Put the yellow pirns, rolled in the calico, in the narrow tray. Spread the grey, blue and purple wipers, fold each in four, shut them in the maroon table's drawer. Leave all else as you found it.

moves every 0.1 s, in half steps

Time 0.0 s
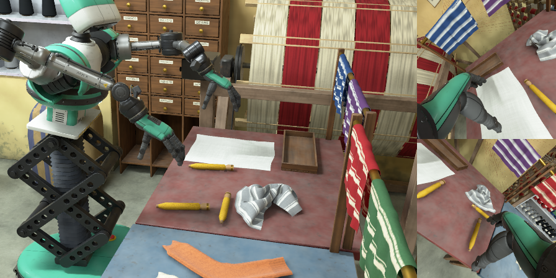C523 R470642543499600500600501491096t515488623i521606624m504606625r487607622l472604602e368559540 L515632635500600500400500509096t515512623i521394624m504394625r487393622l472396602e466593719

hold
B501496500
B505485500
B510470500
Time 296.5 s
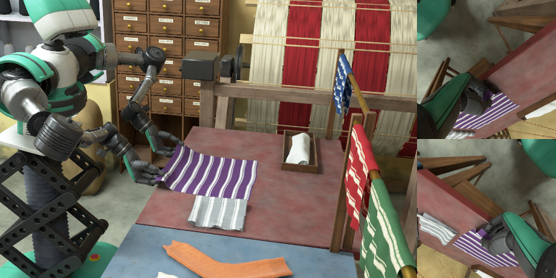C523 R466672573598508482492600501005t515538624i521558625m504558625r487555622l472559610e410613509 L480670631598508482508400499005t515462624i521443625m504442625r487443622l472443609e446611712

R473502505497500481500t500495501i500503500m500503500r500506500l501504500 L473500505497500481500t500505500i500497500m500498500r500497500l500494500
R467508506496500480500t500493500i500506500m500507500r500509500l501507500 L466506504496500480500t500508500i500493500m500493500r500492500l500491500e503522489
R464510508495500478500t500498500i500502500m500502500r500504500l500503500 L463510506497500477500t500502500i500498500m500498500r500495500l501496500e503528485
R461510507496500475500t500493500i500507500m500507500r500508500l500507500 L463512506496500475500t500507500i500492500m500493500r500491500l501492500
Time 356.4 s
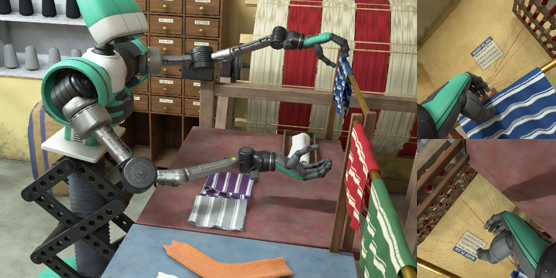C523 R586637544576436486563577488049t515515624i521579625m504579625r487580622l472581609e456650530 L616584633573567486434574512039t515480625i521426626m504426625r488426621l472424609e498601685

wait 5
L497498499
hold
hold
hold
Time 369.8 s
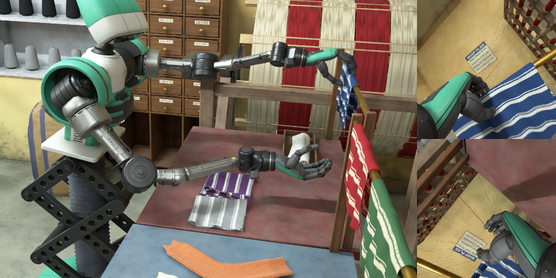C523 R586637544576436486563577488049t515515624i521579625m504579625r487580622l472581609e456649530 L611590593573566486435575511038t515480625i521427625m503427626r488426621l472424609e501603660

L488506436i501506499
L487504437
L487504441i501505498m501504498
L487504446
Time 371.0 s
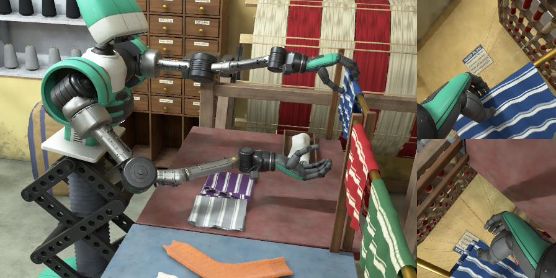C523 R586637544576436486563577488049t515515624i521579625m504579625r487580622l472581609e456649530 L607590574573567486435575512039t515480625i521426626m504426625r488426621l472424609e499600644

L491504500
L491506500
L494510501
L494512501
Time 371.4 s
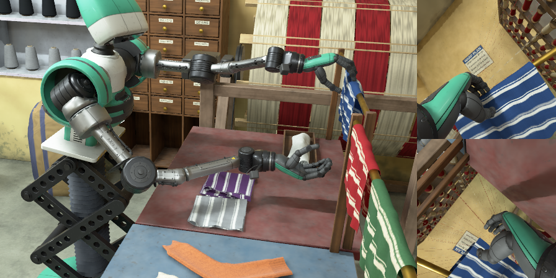C523 R586637544576436486563577488049t515515624i521579625m504579625r487580622l472581609e456649530 L605590574574566486435575512039t515480625i521426626m504426626r488426621l472424609e500601646

L496514500
L496514500i500506499
L492514502
L488512504m500506499e504506520
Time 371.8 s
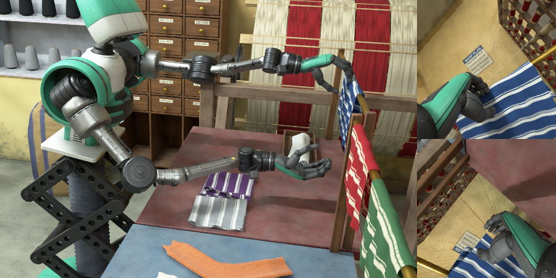C523 R586637544576436486563577488049t515515624i521579625m504579625r487580622l472581609e456649530 L603591574573566486435575512035t515480625i521431625m504429625r488426621l472424609e500603647

L483506507
L478494505i500497500m500498500
L481494503i500495501
Lm500497501
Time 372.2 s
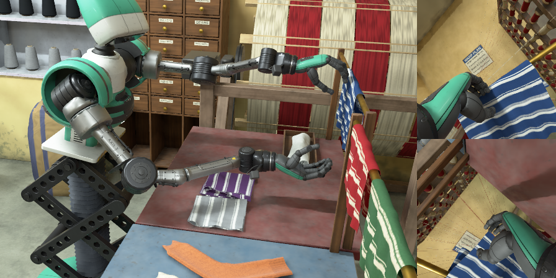C523 R586637544576436486563577488049t515515624i521579625m504579625r487580622l472581609e456650530 L600591575573567486434574512037t515480625i521428625m504428625r488426621l472424609e501604651

hold
L500500500i500499500m500499500
hold
hold
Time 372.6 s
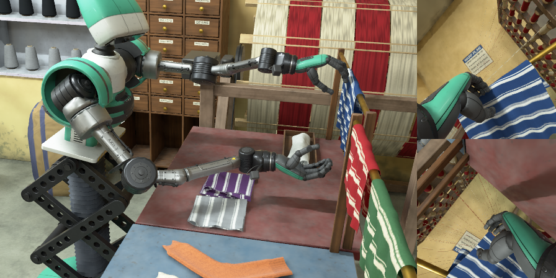C523 R586637544576436486563577488049t515515624i521579625m504579625r487580622l472581609e456650530 L600591575573567486434574512038t515480625i521427626m504427625r488426621l472424609e501604652

hold
hold
L500500500
hold
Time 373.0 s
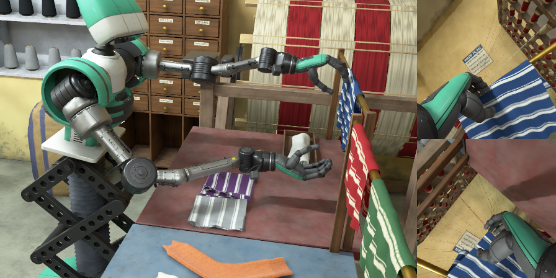C523 R586637544576436486563577488049t515515624i521579625m504579625r487580622l472581609e456650530 L600591575573567486434574512038t515480625i521427626m504427625r488426621l472424609e501604652

hold
hold
hold
L499500503504502498500t500501500i500499500m500499500r500499500
L498502505508502498500t500506500i500494500m500494500r500494500l500496500
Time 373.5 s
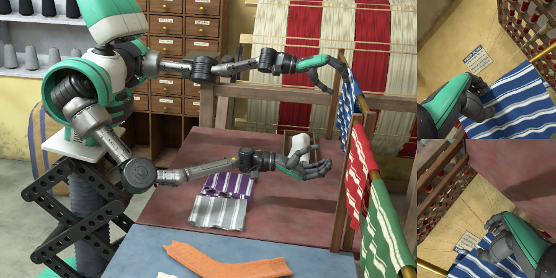C523 R586637544576436486563577488049t515515624i521579625m504579625r487580622l472581609e456650530 L600591575573567486435575513038t515480625i521427626m504427625r488426621l472424609e501604652

L496504509514504497500
L493506513520504494500l500496500
L492508520528506489500l500497500
L492512523535508488500
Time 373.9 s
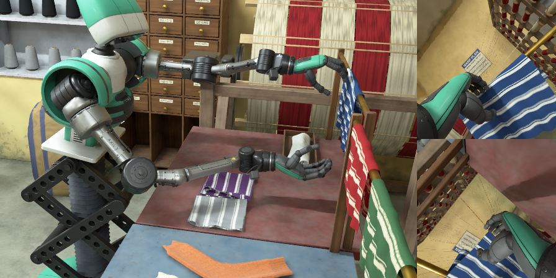C523 R586637544576436486563577488049t515515624i521579625m504579625r487580622l472581609e456650530 L599592578576565493438575525050t515485625i521421626m504421625r488421621l472419609e501605656

L493512524536510487500
L493514524537510489500
L493514524539508488500e500492538
L492514523539508488500e499490537
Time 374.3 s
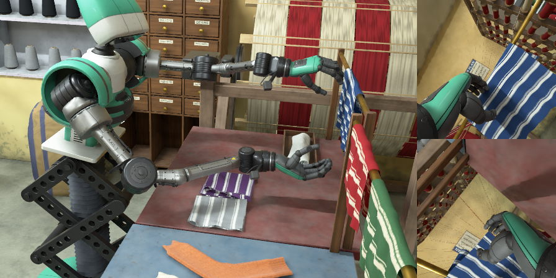C523 R586637544576436486563577488049t515515624i521579625m504579625r487580622l472581609e456650530 L597595584581558505447570548050t515486625i521421626m504421625r488420621l472418609e502605664

L493514522538508486500e498490535
L494516523538508486500
L497518524539506488500
L496518522539506488500
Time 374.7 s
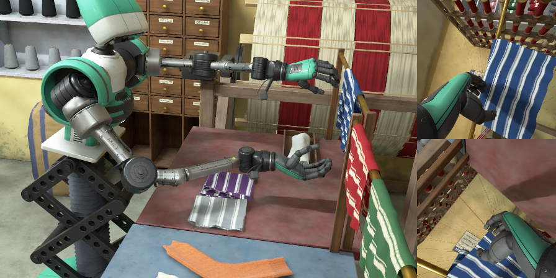C523 R586637544576436486563577488049t515515624i521579625m504579625r487580622l472581609e456649530 L597598589587547515456559568050t515486625i521421626m504421625r488420621l472418609e501603671

L495518521539506488500
L496516522538504486500
L497518520539504488500
L500520521539504488500
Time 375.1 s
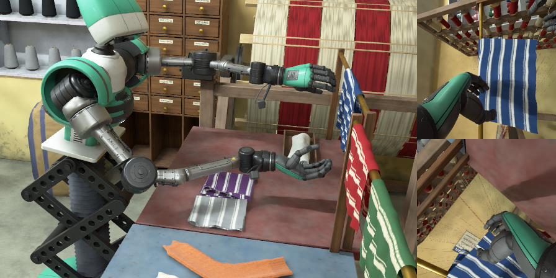C523 R586637544576436486563577488049t515515624i521579625m504579625r487580622l472581609e456649530 L596601593591533524463542583050t515486625i521421626m504421625r488420621l472418609e500602676

L500520521541504487500e497486520
L500520521540504486500e497486520
L499518519538504486500
L501522520539502488500
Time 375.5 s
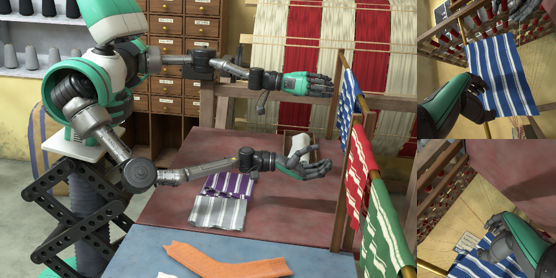C523 R586638544576436486563577488049t515515624i521579625m504579625r487580622l472581609e456650530 L596605597595516528469520593050t515486625i521421626m504421625r488420621l472418609e500600680

L501520520539500488500
L501522520539500488500
L503522519539502488500
L503522519541502487500
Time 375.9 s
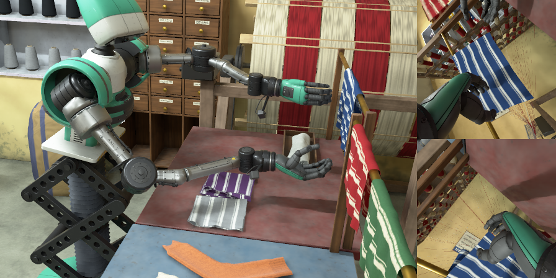C523 R586637544576436486563577488049t515515624i521579625m504579625r487580622l472581609e456650530 L597608601595500530470497595050t515486625i521421626m504421625r488420621l472418609e499599682

L504522516540500486500e497490504
L504524516538500486500
L507524517538498486500
R501502502 L505526518539498488500
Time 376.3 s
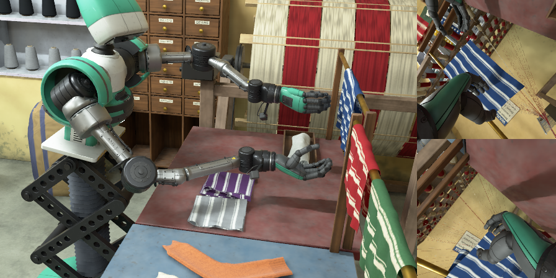C523 R586637544576436486563577488049t515515624i521579625m504579625r487580622l472581609e456649530 L598613605594482528468474591050t515486625i521421626m504421625r488420621l472418609e499598682

R506500506 L507524517539498488500
R509500509 L508524516541498487500
R510500510 L508526516541498487500
R511502512 L508524514539498488500e502494492
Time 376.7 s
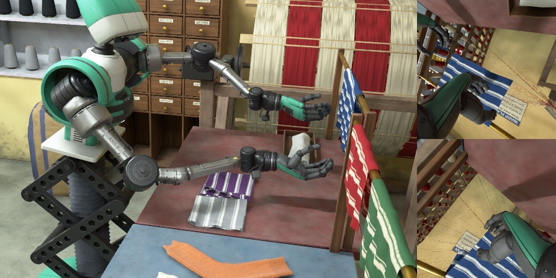C523 R588638545576436486563577488049t515515624i521579625m504579625r487580622l472581609e457649532 L600617608592466522464452580050t515486625i521421626m504421625r488420621l472418609e499598682

R513502516 L508524514538496486500e503494489
R513502516 L510524515538496486500
R513502516 L510528515539496488500
R513500516 L512524514539496488500
